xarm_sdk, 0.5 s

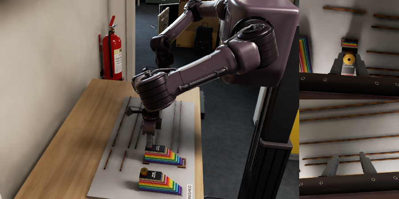R 360 -222 894, 0 0 -100, 2 -100 0, 48. L 380 59 851, 0 0 -100, 2 -100 0, 26. Base. Camera 263 1047 1632, 11 -86 -50, -99 -14 3
right.set_servo_cartesian([360.0, -222.2, 893.9, -180.0, -0.2, 1.2])
right.set_gripper_position(372)
left.set_servo_cartesian([380.4, 59.0, 851.1, -179.8, 0.0, 1.1])
left.set_gripper_position(201)
base.move(0.0, 0.0, 0.0)

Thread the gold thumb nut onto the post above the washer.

right.set_servo_cartesian([359.7, -222.3, 893.6, -180.0, -0.2, 1.2])
left.set_servo_cartesian([379.7, 59.0, 847.7, -179.7, 0.1, 0.5])
left.set_gripper_position(139)
base.move(0.0, -0.1, 0.0)
